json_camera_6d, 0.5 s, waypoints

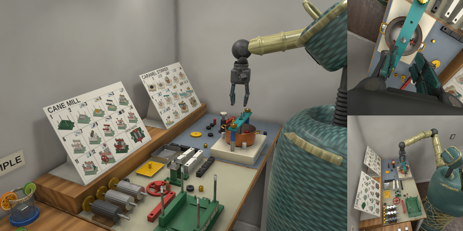R 300 -67 1334, 3 94 33, -94 -9 33, 43. Base. Camera 632, -3 -94 -34
{"arm": {"position": [0.300, -0.067, 1.334], "rotation": [-0.339, 0.320, -0.885, -0.940, -0.090, 0.328], "gripper": 0.043}, "base": [0.000, 0.000, 0.000]}

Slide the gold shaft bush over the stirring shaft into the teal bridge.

{"arm": {"position": [0.338, -0.100, 1.429], "rotation": [0.016, 0.334, -0.943, -0.999, 0.035, -0.005], "gripper": 0.043}, "base": [0.000, 0.000, 0.000]}
